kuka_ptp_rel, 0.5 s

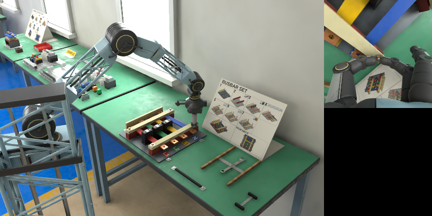R joints 86 47 7 87 7 41 -66, 235 -765 70, 19 -7 -98, 92 -34 20, 8, tips 0 -16 158, 30 95 176, 0 16 161, -30 95 176. Torso joints 480. Base. Camera -1273 -257 1066, 85 -18 -49, -23 -97 -4

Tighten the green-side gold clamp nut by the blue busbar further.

PTP_REL {A1 6.30, A2 6.41, A3 11.96, A4 -10.37, A5 -13.47, A6 15.88, A7 -43.19}
GRIP(15.2)
SET_thumb({thumb_x 0.0, thumb_y -3.6, thumb_z -0.1})
SET_index({index_x 0.0, index_y 13.0, index_z -6.9})
SET_middle({middle_x 0.0, middle_y 4.1, middle_z -0.3})
SET_ring({ring_x 0.0, ring_y 13.0, ring_z -6.9})
